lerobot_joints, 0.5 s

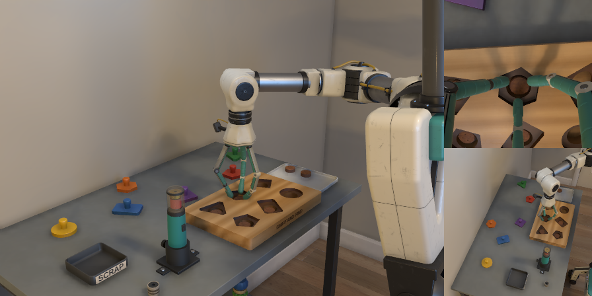R joints 87 47 -80 101 -97 94 -1, 531 -159 818, 0 1 -100, -59 -80 -1, 31, tips 0 -21 199, 19 11 199, -20 12 199. Torso joints 249. Base. Camera -184 850 1425, 57 -74 -36, -80 -61 0
{"j1.pos": 87.0, "j2.pos": 47.1, "j3.pos": -79.5, "j4.pos": 100.9, "j5.pos": -96.5, "j6.pos": 93.6, "j7.pos": -0.6, "grip.pos": 18, "thumb_x.pos": 0.0, "thumb_y.pos": -21.2, "thumb_z.pos": 199.1, "index_x.pos": 19.0, "index_y.pos": 11.2, "index_z.pos": 199.1, "middle_x.pos": -19.9, "middle_y.pos": 11.6, "middle_z.pos": 199.2, "t1.pos": 249.0, "forward.pos": 0.0, "left.pos": 0.0, "turn_left.pos": 0.0}

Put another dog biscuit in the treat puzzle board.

{"j1.pos": 88.1, "j2.pos": 47.0, "j3.pos": -78.9, "j4.pos": 101.0, "j5.pos": -95.5, "j6.pos": 94.9, "j7.pos": -0.5, "grip.pos": 23, "thumb_x.pos": 0.0, "thumb_y.pos": -26.3, "thumb_z.pos": 199.9, "index_x.pos": 23.6, "index_y.pos": 13.6, "index_z.pos": 199.0, "middle_x.pos": -21.8, "middle_y.pos": 12.5, "middle_z.pos": 199.4, "t1.pos": 249.0, "forward.pos": 0.0, "left.pos": 0.0, "turn_left.pos": 0.0}
